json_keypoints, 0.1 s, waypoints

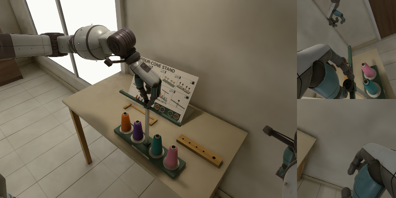R 776 -497 242, -1 -1 -100, 100 0 -1, 20, tips 24 30 133, 25 87 135, 9 54 93. L 577 -8 310, 1 0 -100, -48 88 0, 0, tips 6 -45 153, 39 -74 155, 9 -55 87. Base. Camera 204 -492 789, 49 62 -61, 79 -61 1
{"right": {"points": [776.7, -496.2, 362.3, 755.7, -497.0, 242.4, 796.1, -496.9, 242.2], "thumb": [23.8, 29.9, 133.0], "index": [25.1, 87.1, 134.9], "middle": [8.5, 54.3, 92.8]}, "left": {"points": [575.9, -8.5, 430.2, 572.1, 0.6, 310.2, 581.7, -16.9, 310.2], "thumb": [6.5, -44.8, 152.7], "index": [38.8, -73.7, 154.9], "middle": [8.7, -55.4, 87.5]}, "base": [0.0, 0.0, 0.000]}

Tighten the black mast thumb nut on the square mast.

{"right": {"points": [776.6, -496.5, 362.2, 755.5, -496.2, 242.3, 797.1, -496.3, 242.2], "thumb": [23.9, 29.3, 132.8], "index": [24.7, 87.1, 134.7], "middle": [8.5, 54.2, 92.1]}, "left": {"points": [576.2, -8.4, 429.8, 570.2, 4.8, 309.8, 584.2, -20.8, 309.8], "thumb": [9.6, -36.9, 152.7], "index": [35.9, -81.0, 154.7], "middle": [8.7, -55.4, 87.2]}, "base": [-0.1, 0.3, 0.000]}
